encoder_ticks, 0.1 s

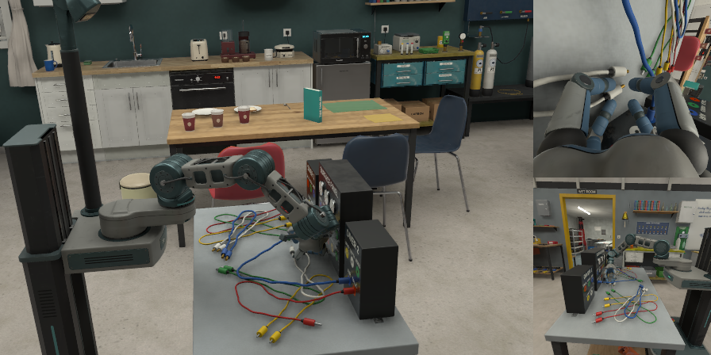R joints 0 28 72 68 -68 50 -30, 622 42 30, -10 73 -67, 64 57 53, 36, tips 0 -28 158, 28 0 157, 0 28 157, -28 0 157. Torso joints 589. Base. Camera 348 -1524 862, 9 93 -35, 99 -11 -3
2052,2366,2868,2824,1273,2614,1707,36,0,-28,158,28,0,157,0,28,157,-28,0,157,589,0,0,2048

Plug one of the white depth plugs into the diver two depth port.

2073,2331,2891,2782,1249,2627,1731,40,0,-31,159,28,0,157,0,29,157,-31,0,159,589,0,0,2048
